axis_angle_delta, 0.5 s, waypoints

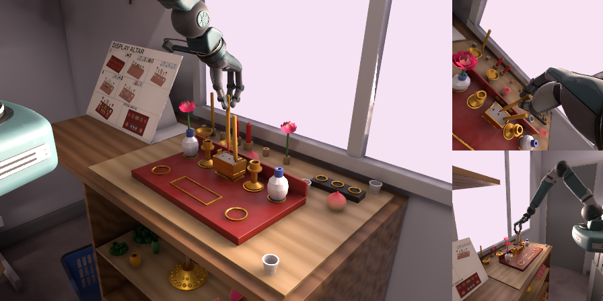R 589 -130 225, 3 -5 -100, 98 -21 4, 3, tips 15 37 124, 24 56 125, 7 54 125. Base. Camera -196 -553 509, 80 43 -42, 48 -88 1

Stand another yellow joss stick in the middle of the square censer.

position: -0.1 -0.6 -0.7; rotation: -0.08 0.25 -0.96 0.7; gripper: 0.0; thumb: 0.0 0.2 0.0; index: 0.0 -0.2 -0.1; middle: 0.0 0.0 0.0
base: 0.0 0.0 0.0
